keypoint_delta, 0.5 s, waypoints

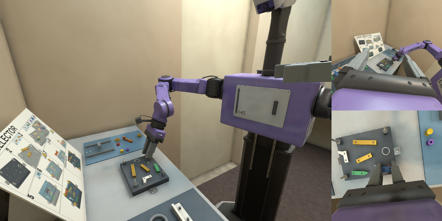R -89 387 595, -37 91 -21, -49 0 87, 27. L 232 27 309, -89 9 45, 45 3 89, 94. Base. Camera 429, -1 31 95, 100 2 0

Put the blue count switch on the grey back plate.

R500509499486500524513500478 L500500500 B500500500
